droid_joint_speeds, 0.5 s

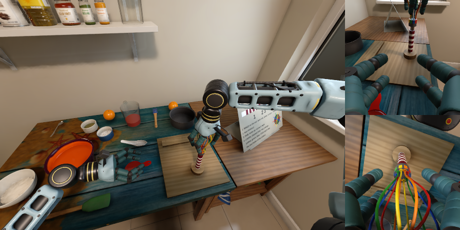R joints 120 56 -118 118 103 -80 -51, 413 -206 981, 1 1 -100, -31 95 0, 53, tips 19 -35 131, 19 35 131, -19 35 131, -19 -35 131. L joints 6 42 -23 115 105 -53 25, 412 50 938, 15 -96 -25, -99 -15 0, 40, tips 18 28 131, 19 -28 131, -19 -28 131, -19 28 131. Torso joints 680. Base. Camera 130 -17 1390, 75 -17 -64, -22 -97 0

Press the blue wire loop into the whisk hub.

[0.11, 0.01, 0.11, -0.02, 0.14, -0.17, -0.02, 0.51, 0.000, 0.000, 0.000, 0.000, 0.000, 0.000, 0.000, 0.000, 0.000, 0.000, 0.000, 0.000, 0.22, 0.15, -0.13, 0.05, -0.32, -0.04, 0.42, 0.30, 0.000, 0.044, 0.000, 0.000, -0.044, 0.000, 0.000, -0.044, 0.000, 0.000, 0.044, 0.000, -0.001, 0.000, 0.000, 0.000]
